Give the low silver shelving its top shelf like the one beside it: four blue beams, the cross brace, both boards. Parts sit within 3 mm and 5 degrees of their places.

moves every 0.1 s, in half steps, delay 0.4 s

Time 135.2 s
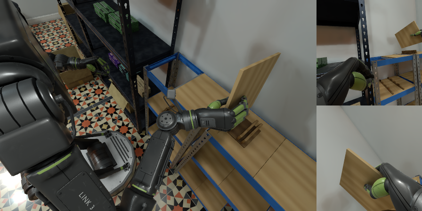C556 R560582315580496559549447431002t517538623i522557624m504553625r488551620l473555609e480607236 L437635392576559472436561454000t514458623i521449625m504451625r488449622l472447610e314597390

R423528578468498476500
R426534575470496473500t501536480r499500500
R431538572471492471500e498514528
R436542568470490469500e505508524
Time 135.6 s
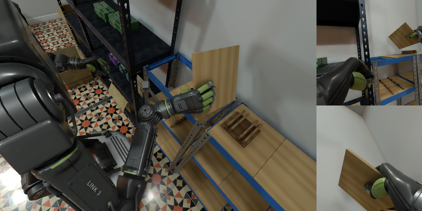C556 R542586332580498559538424447002t517538623i524557624m504553625r488551621l472555609e478615244 L436635392576559472436561454000t514458623i521449625m504451625r488449622l472447610e314598390

R441544563472490468500e504506522
R444546560474490468500t500535480m502482489r501498500e507506523
R444548560474488468500e509504524
R444548560472488468500e509504524
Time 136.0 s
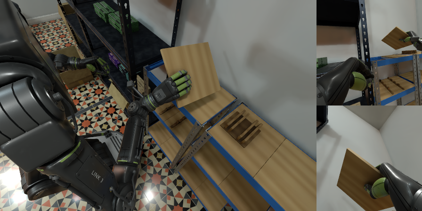C556 R525593349579497562523408467002t517538623i524557624m504553625r487552621l472555609e475621252 L436635392576559472436561454000t514458623i521449625m504451625r488449622l472447610e314598390

R446544557474490468500e510504526
R455536546478492475500
R466526535484492482500i496481491m502481488r500499499
R477516523490494486500
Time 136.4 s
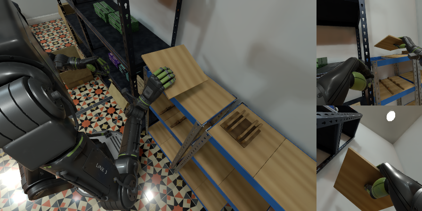C556 R512603363572493569501401488002t517538623i524557624m503553625r488552622l472555609e476622257 L436635392576559472436561454000t514458623i521449625m504451625r488449622l472447610e314598390

R487510514493496491500
R494504508496498495500t500534481r500497499
R497500505
R498500501499500498500
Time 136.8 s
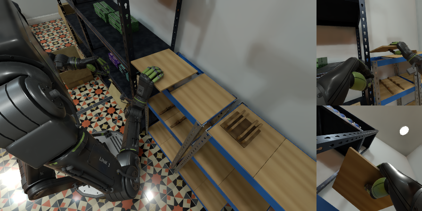C556 R501612374566491574482402504002t517538623i523557624m504553625r488552622l472555609e477623262 L436635392576559472436561454000t514458623i521449625m504451625r488449622l472447610e314598390

Rr501500500
hold
hold
Rt499534481m501481487r500498499
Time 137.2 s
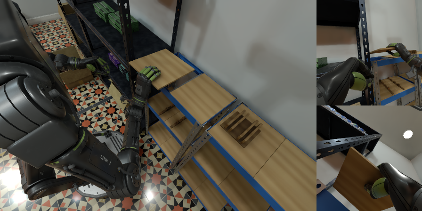C556 R499613376565492576478403508002t517538623i522558624m504553625r488552621l472555609e477623264 L436635392576559472436561454000t514458623i521449625m504451625r488449622l472447610e314598390

hold
R501496498
hold
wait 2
R499514498495506497500
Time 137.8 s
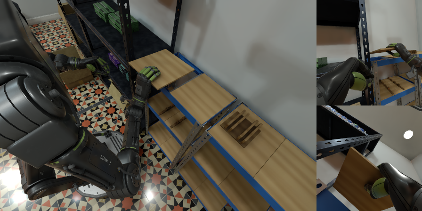C556 R499614376565492576478403508002t516538623i521558624m504553625r488552621l472555609e477623264 L436635392576559472436561454000t514458623i521449625m504451625r488449622l472447610e314598390

R498532499490510495500
R496532499491510496500
R498524499493508496500
R500518500495504497500
R500516500t498533482i498480490m501480487
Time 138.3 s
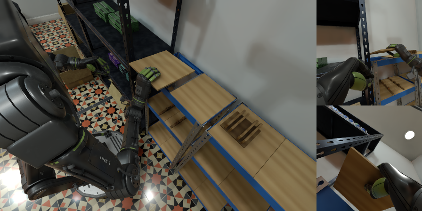C556 R499616376567493574477403512002t516538623i521558624m504553625r488552621l472555609e477624263 L436635392576559472436561454000t514458623i521449625m504451625r488449622l472447610e314598390

R499512502
R497506503
R495502505t499536481i492481490
R495504505
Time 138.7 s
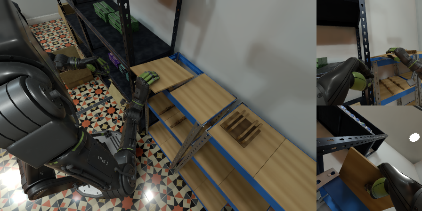C556 R499622376570496571476405518002t516538623i522558624m504553625r488552621l472555609e474625264 L436635392576559472436561454000t514458623i521449625m504451625r488449622l472447610e314598390

R497510503504500501500
R500514500509500502500
R502516499511500501500
R504516499510500499500
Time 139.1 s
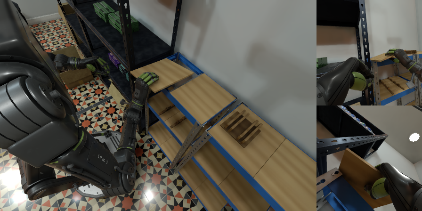C556 R498624377570496571476405518003t515537623i526555623m505553625r488553622l472555609e473626265 L436635392576559472436561454000t514458623i521449625m504451625r488449622l472447610e314598390

R501516498508500498500e504502520
R501514498508500498500
R501512498t501536481r500499500
R501508498501500498500
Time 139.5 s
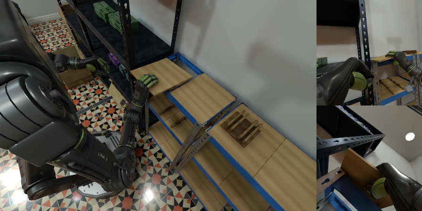C556 R498627377570492571477403512003t515537623i524556624m505553625r488552621l472555609e472627269 L436635392576559472436561454000t514458623i521449625m504451625r488449622l472447610e314598390

Rt502535481i496481490m500482488r500497498
R502502499i496480489r500498499
Ri498481490m500481487
Rt501534482i502485494r501497499
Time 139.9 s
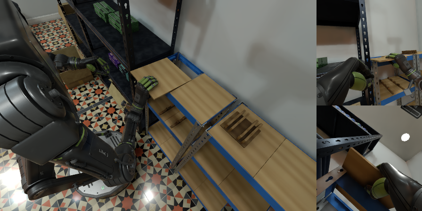C556 R498630377570488571476403507003t516537623i524557624m505552625r488551621l472555609e472628272 L436635392576559472436561454000t514458623i521449625m504451625r488449622l472447610e314597390

Ri499482491m500481487r500498499
Ri495479490
hold
hold
